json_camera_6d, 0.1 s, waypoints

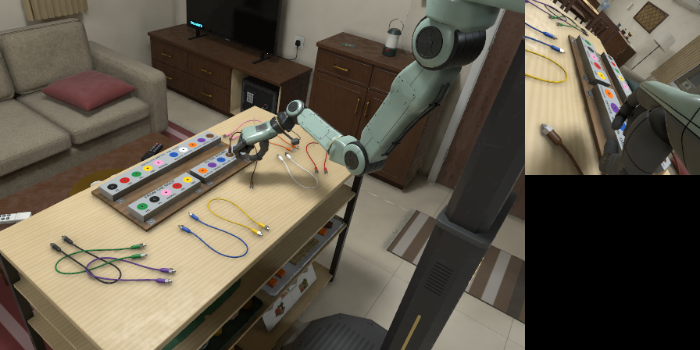R -60 -58 1553, -32 71 63, -93 -12 -35, 7, tips 22 38 129, 24 76 131, 8 52 89, -14 48 80. Base. Camera 931, 9 -81 -58
{"arm": {"position": [-0.060, -0.058, 1.553], "rotation": [0.170, 0.697, -0.697, -0.930, -0.119, -0.347], "gripper": 0.007, "thumb": [0.022, 0.038, 0.129], "index": [0.024, 0.076, 0.131], "middle": [0.008, 0.052, 0.089], "ring": [-0.014, 0.048, 0.080]}, "base": [0.000, 0.000, 0.000]}

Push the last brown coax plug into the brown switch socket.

{"arm": {"position": [-0.055, -0.050, 1.553], "rotation": [0.144, 0.582, -0.801, -0.948, -0.151, -0.280], "gripper": 0.006, "thumb": [0.022, 0.038, 0.129], "index": [0.024, 0.075, 0.131], "middle": [0.008, 0.052, 0.090], "ring": [-0.014, 0.048, 0.080]}, "base": [0.000, 0.000, -0.001]}
